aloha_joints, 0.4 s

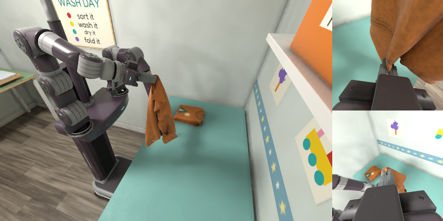R joints 10 -4 -13 122 71 52 -92, 445 -84 1381, 64 65 -41, 72 -69 1, 2. L joints -9 4 70 88 120 43 -159, 455 -6 990, 47 -67 -58, -82 -58 1, 7. Torso joints 769. Base. Camera 673 -588 1662, -25 74 -63, 95 32 0
[-0.153, 0.062, 1.214, 1.534, 2.101, 0.755, -2.783, 0.07, 0.167, -0.073, -0.222, 2.137, 1.242, 0.916, -1.605, 0.03, 0.769, 0.000, 0.000, 0.000]

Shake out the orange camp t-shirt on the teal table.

[-0.081, -0.034, 1.172, 1.609, 1.981, 0.645, -2.819, 0.01, 0.233, -0.022, -0.219, 2.076, 1.101, 0.946, -1.689, 0.00, 0.769, 0.000, 0.000, 0.000]
